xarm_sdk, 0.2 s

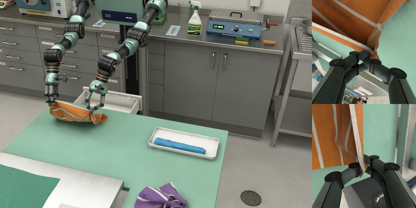R 795 -107 983, 52 14 -84, 85 1 53, 0, tips 0 -4 145, 12 0 146, -12 3 148. L 796 105 984, 50 -21 -84, -27 89 -38, 0, tips 0 6 143, 12 0 147, -12 3 143. Base. Camera 1979 767 1884, -80 -23 -55, -28 96 1
right.set_servo_cartesian([795.4, -107.1, 983.3, 147.7, -6.7, 94.6])
right.set_gripper_position(0)
right.move_thumb(0.0, -4.3, 144.8)
right.move_index(11.5, 0.5, 145.7)
right.move_middle(-11.5, 3.4, 147.9)
left.set_servo_cartesian([795.8, 105.0, 984.0, -155.6, 23.1, -153.2])
left.set_gripper_position(0)
left.move_thumb(0.0, 6.3, 142.9)
left.move_index(11.5, -0.1, 146.5)
left.move_middle(-11.5, 2.9, 143.0)
base.move(0.0, 0.0, 0.0)

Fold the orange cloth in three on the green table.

right.set_servo_cartesian([799.2, -106.2, 981.4, 147.9, -6.7, 94.7])
right.move_thumb(0.0, 20.5, 129.4)
right.move_index(11.5, -17.4, 134.9)
right.move_middle(-11.5, -19.3, 135.0)
left.set_servo_cartesian([799.7, 105.9, 981.4, -155.7, 22.9, -153.2])
left.move_thumb(0.0, -13.3, 131.2)
left.move_index(11.5, 19.4, 135.2)
left.move_middle(-11.5, 14.1, 136.2)
base.move(17.7, -0.4, 0.1)
